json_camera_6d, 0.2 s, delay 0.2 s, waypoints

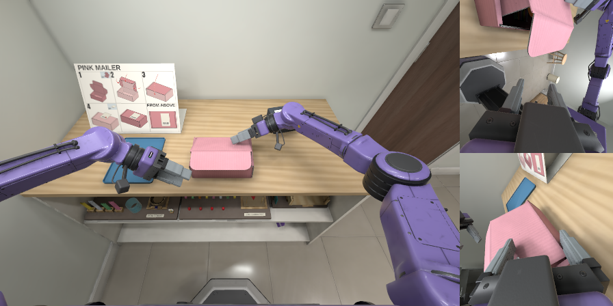R 33 -62 722, -87 32 38, 30 -26 92, 93. L -138 72 535, 80 44 41, 59 -43 -68, 50. Base. Head 0 50. Camera 619, 0 -64 -77
{"right": {"position": [0.033, -0.062, 0.722], "rotation": [-0.397, -0.909, -0.129, 0.305, -0.263, 0.915], "gripper": 0.093}, "left": {"position": [-0.138, 0.072, 0.535], "rotation": [0.119, -0.790, 0.602, 0.588, -0.432, -0.683], "gripper": 0.050}, "base": [0.000, 0.000, 0.000], "head": [-0.002, 0.873]}

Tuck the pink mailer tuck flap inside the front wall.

{"right": {"position": [0.033, -0.061, 0.723], "rotation": [-0.395, -0.912, -0.114, 0.312, -0.250, 0.917], "gripper": 0.092}, "left": {"position": [-0.091, 0.073, 0.533], "rotation": [0.111, -0.695, 0.711, 0.833, -0.326, -0.448], "gripper": 0.049}, "base": [0.000, 0.000, 0.000], "head": [0.009, 0.872]}
